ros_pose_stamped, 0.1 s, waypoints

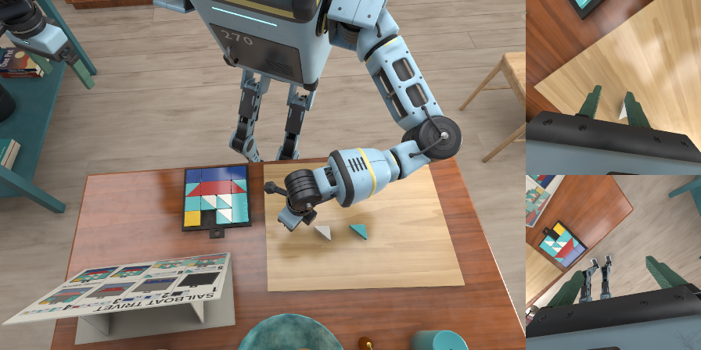R 461 -294 407, 0 0 -100, 0 -100 0, 110. L 462 280 80, 1 1 -100, -95 32 0, 42. Camera 748 328 918, -40 -20 -89, -41 91 -2
right_pose: {position: {x: 0.4611, y: -0.2936, z: 0.4074}, orientation: {x: -1.000, y: 0.000, z: 0.000, w: 0.001}}
right_gripper: {position: 0.1100}
left_pose: {position: {x: 0.4619, y: 0.2803, z: 0.0797}, orientation: {x: -0.584, y: 0.812, z: 0.001, w: 0.004}}
left_gripper: {position: 0.0424}

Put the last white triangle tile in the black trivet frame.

right_pose: {position: {x: 0.4612, y: -0.2934, z: 0.4078}, orientation: {x: -1.000, y: -0.001, z: 0.000, w: 0.001}}
left_pose: {position: {x: 0.4374, y: 0.3551, z: 0.0693}, orientation: {x: -0.596, y: 0.803, z: 0.002, w: 0.003}}
